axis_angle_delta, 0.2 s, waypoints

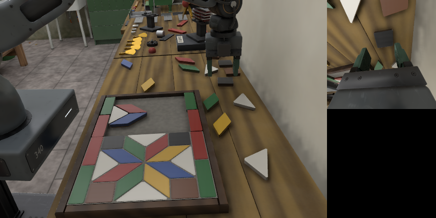R 612 253 41, 2 0 -100, 100 -2 2, 61. Camera 540 -528 365, -12 86 -50, 99 10 -6

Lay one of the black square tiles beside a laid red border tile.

position: 0.9 1.3 -0.7; rotation: 0.12 0.71 -0.69 1.1
